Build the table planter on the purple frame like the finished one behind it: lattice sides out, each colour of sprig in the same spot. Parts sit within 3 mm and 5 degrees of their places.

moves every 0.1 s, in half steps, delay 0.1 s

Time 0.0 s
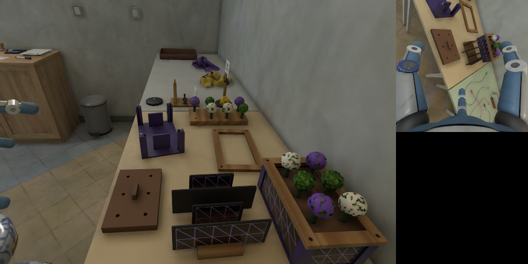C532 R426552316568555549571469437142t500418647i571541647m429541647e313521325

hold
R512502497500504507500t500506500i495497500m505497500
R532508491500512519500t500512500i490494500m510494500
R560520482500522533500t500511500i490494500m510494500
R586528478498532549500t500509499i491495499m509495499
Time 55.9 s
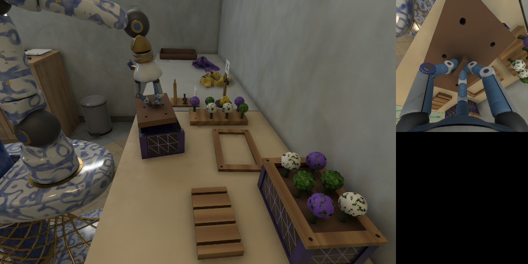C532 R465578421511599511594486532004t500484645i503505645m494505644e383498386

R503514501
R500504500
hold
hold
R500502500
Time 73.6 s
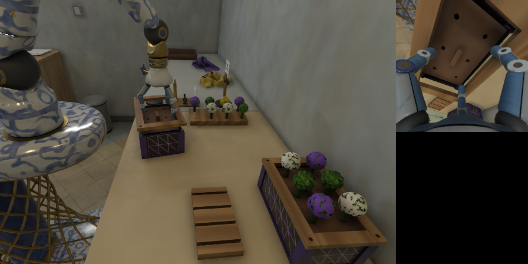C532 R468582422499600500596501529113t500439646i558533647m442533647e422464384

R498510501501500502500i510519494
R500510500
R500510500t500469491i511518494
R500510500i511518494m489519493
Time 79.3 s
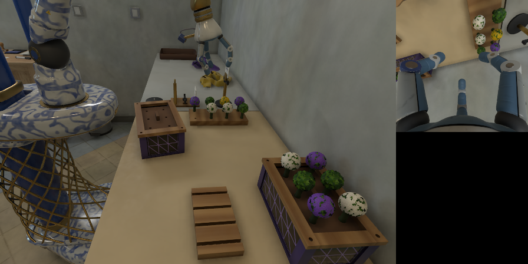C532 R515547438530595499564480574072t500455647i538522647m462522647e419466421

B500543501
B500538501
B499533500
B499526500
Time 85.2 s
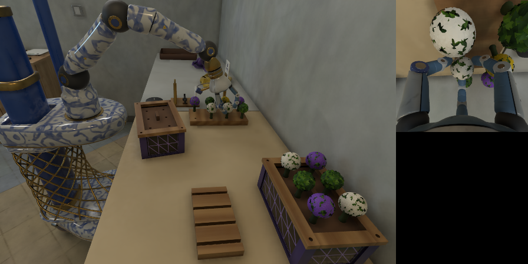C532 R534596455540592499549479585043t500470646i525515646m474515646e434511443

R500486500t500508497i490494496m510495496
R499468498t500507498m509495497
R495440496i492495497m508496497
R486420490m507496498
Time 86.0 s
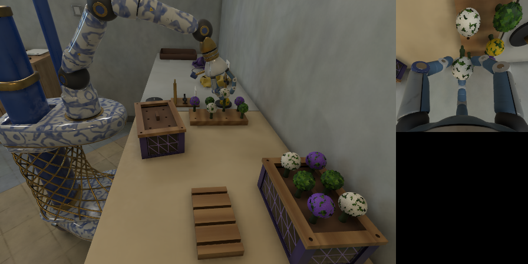C532 R526576449540591499548479585039t500472646i524513646m476513646e422502441

R402470418501496502500
R399470418501496502500
R399470418499496503500e412468504
R401472417499496503500
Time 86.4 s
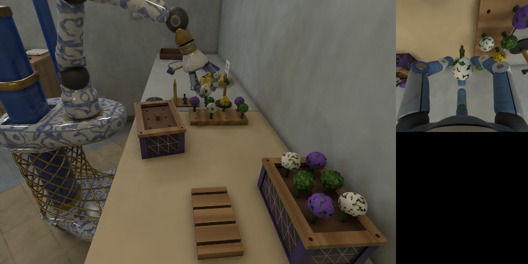C532 R505568432541591501546479586038t500473646i524513646m476513646e401492439

R402474418501496502500
R404478422501496502500
R418506432
R436534446499498503500
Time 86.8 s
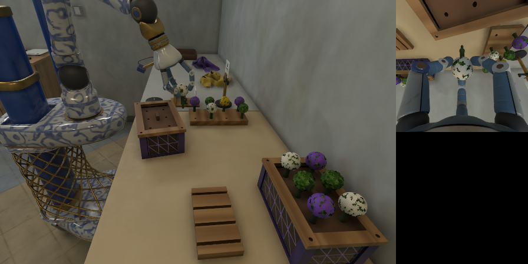C532 R482563413541591502543479588038t500473646i523513646m476513646e385486446

R462544467
R482540488
R495526496
R499510498
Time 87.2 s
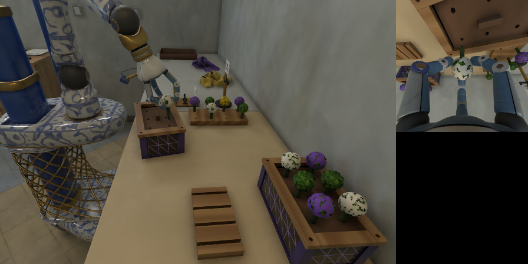C532 R476571408540591502542479588038t500473646i523513646m476513646e384486445

R500502500500500500500
hold
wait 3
R500502500
R498506501
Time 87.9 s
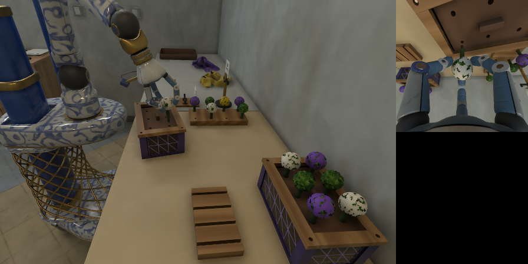C532 R475572408540591502542479588038t500473646i523513646m476513646e384486444

R497510499
R497510499
R497512502
R499510503
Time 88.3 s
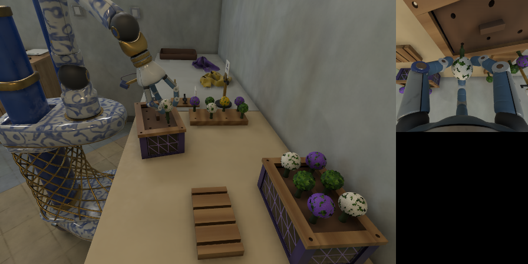C532 R475574407540591502542479588038t500473646i523513646m476513646e384486444

R504508500
R509508499
R510508501
R506508501
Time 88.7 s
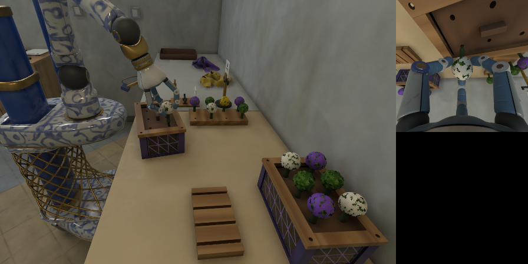C532 R476576408540591502542479588038t500473646i523513646m476513646e385487442

R500508500
R497510499
R500510500
R503510501
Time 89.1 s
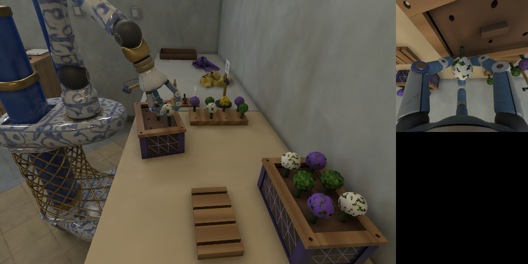C532 R476578408540591502542479588038t500473646i523513646m476513646e386487441

R503512501
R503512501
hold
R500502500
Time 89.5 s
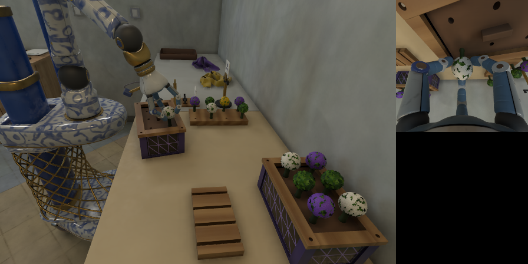C532 R477580408540591502542479588038t500473645i523513646m476513646e386488440

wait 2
Rt500502500i496498499m503498499
R500500500t500501500i499500500m501500500
Rt500499500i501500500m499500500
R498498501t500499500i502501500m499501500
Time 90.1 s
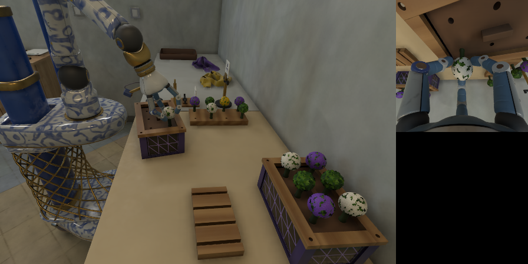C532 R477580408540591502542479588039t500472646i524514646m475514646e386488440

R496494500t500498500i502501500m498501500
R493484500t500497500i502501500m498501500
R487468499t500492500i507504500m493504500
R482450502t500486500i512507500m489507500
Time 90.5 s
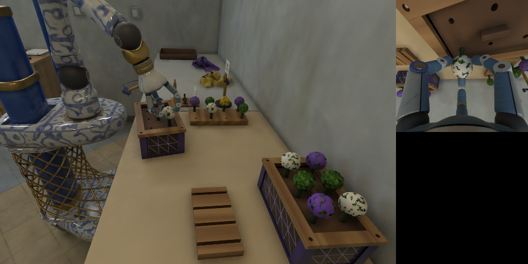C532 R475578408540591502542479588044t500470646i526515646m473515646e385487441

R492432513t500488501m489507501
R510424527i508505500
R549452547500502500500
R585490562t500499500
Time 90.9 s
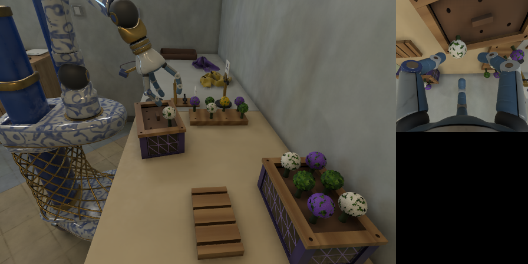C532 R476564412540591502543479588070t500457647i537521646m462521647e383485450

R601512568500502500500t500499500
R602518570
R602520570502502499500
R604520568
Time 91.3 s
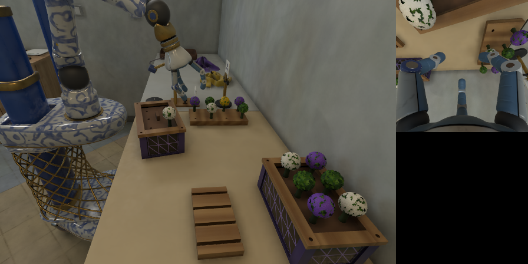C532 R497566426539592501544480587072t500456647i538522646m462522647e392488441

R604520568499504498500
R602520570
R602520570501502497500
R601522568501502497500
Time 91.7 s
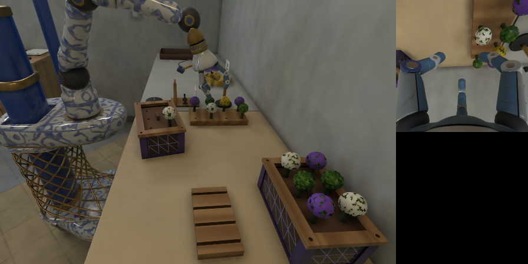C532 R519570441539592501546480586072t500456647i538522646m462522647e412497437

R600526566
R594532561499502498500
R579546544
R562556529501502497500
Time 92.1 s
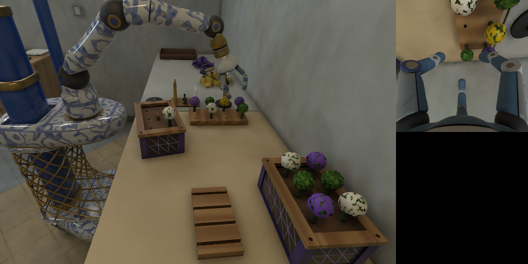C532 R539577454539592501547480586072t500456647i538522646m462522647e433510443

R539550513
R522538505
R510522501e508514495
R504510500499500498500
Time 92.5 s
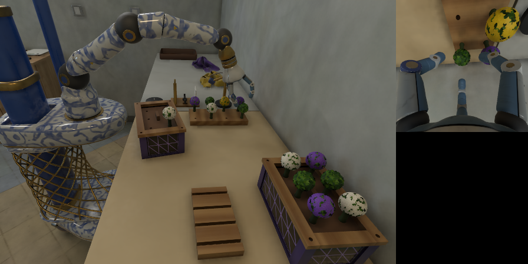C532 R547586457539592500548479585072t500456647i538522646m462522647e442520446

hold
hold
hold
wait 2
R504512500t500506500i495497501m505497500
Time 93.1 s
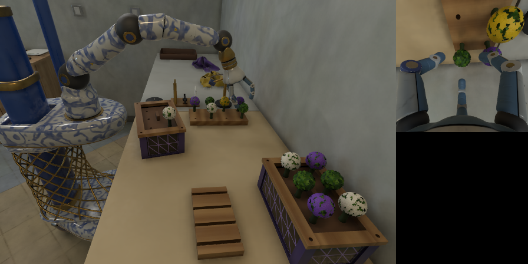C532 R547587457540592500548479585072t500456647i538522646m462522647e442521445

R512526500t500511500i491495501m510494500
R516534499t500512500i490494500m511494500
R516534499t500511500i489494500m510494500
R512526500t500504499i495497498m505497498
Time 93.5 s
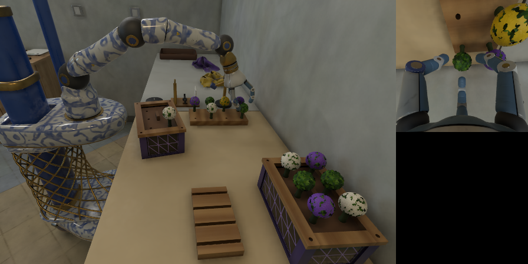C532 R549592456540592500548479585055t500465647i531518647m469518647e445524446

R509518499t500502500i498499500m502499500
R504510500t500501500i499499500m502499500
Rt500505499i495497499m506497499
Rt500508498i490494497m510494497
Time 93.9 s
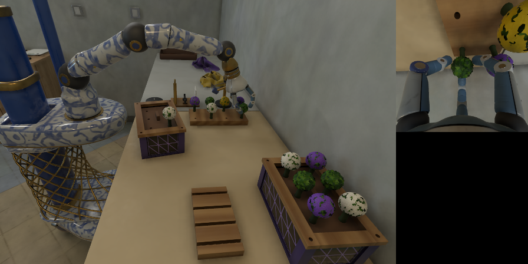C532 R552596456540592500548479585044t500470647i527515646m474515647e447528446

Rt500509497i488493496m512493495
R500496500i490494496m510494496
R500484500t500507498i491495497m509495497
R500470500i491496497m507496497
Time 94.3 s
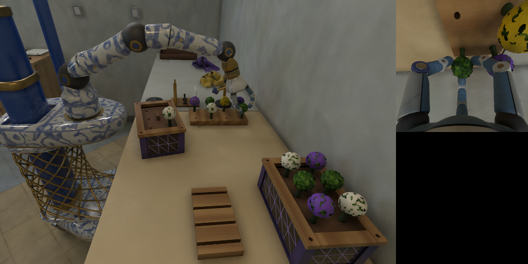C532 R552595456540592500548479585039t500472646i525513646m477513646e447527446

R494444499t500506498
R484424494i492497497
R455418482500502500500t500505498m506496498
R424428468
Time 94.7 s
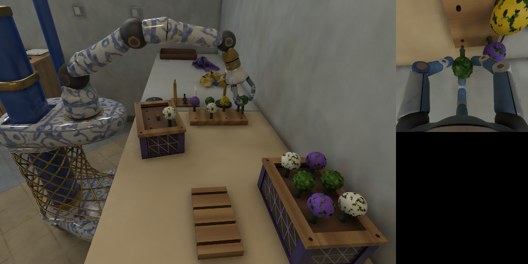C532 R549583455540592500548479585038t500473646i524514646m477513646e441520445

R399444458500502500500m506497498
R389464453501504502500
R384474454501504502500
R381476453e390434488
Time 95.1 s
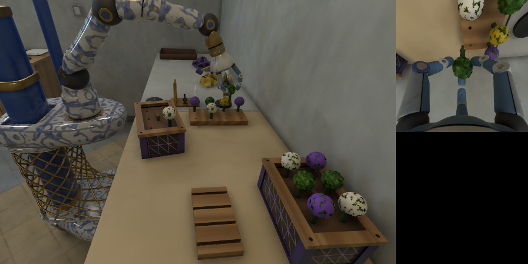C532 R531572448541591499550479584038t500473646i524514646m477513646e425504441

R380474451499504503500
R382474450
R384476454502504503500t500504499i494496498
R383476452
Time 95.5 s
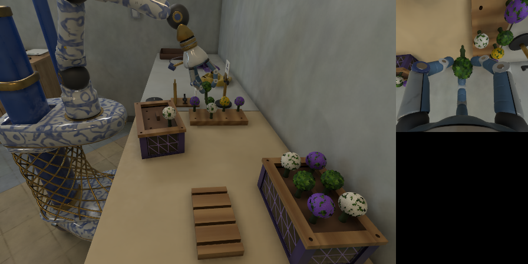C532 R502566437541591497552479583038t500473646i523514646m477513646e395488445

R385478451499502503500
R389484453499504503500
R406510461
R427538471501502502500
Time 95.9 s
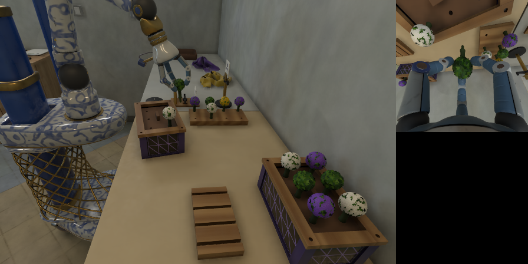C532 R481563428541591496554479582038t500473646i524513646m477513646e382485459

R458548482
R483540492
R496524498
hold
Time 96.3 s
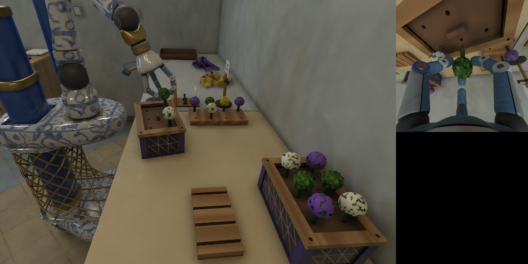C532 R471571424540591497555479581038t500473646i524513646m477513646e379485463

hold
R500500500
hold
hold
hold
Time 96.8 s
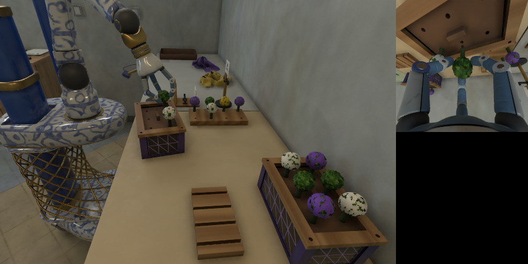C532 R471572424540592496555479581038t500473646i524513646m477513646e379485463

R499502498
R496506498
R496508498
R496510498
R496510498
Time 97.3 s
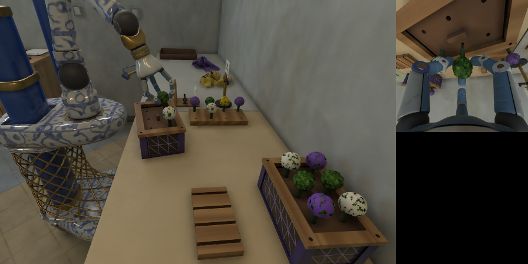C532 R470574423540592496555479581038t500473646i524513646m477513646e379485462

R502510499
R506508498
R509508499
R506508501
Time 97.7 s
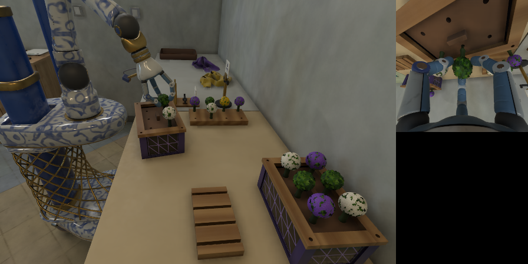C532 R470576423540592497555479581038t500473646i524513646m477513646e380485461

R501508502
R500508500
R502510499
R503510501m505498499
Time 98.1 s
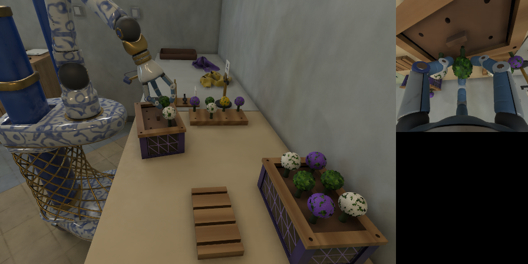C532 R471578423540592497555479581038t500473646i524513646m477513646e381485459

R503510501
R503510501
R503510501
R503506501
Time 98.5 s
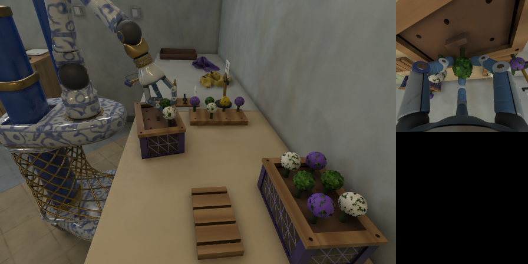C532 R472580423540592497555479581038t500473646i524513646m477513646e382485458

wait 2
R500498500i494497498
Rt500502499i497499499m502499499
R500498500t500499500i501500500m499500500
R498498501i501501500m499501500
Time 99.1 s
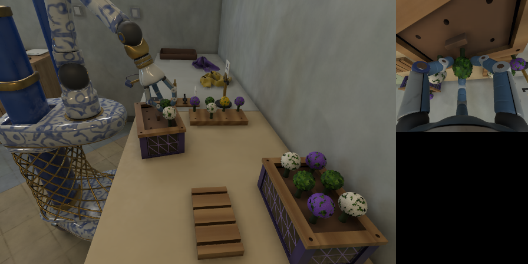C532 R472580423540592496555479581038t500473646i524514646m476513646e382485457

R496492500t500498500i502501500m499501500
R493484500t500498500i502501500m498501500
R487466501t500496500i503502500m497502500
R480450506500498500500t500490500i508505500m491505500
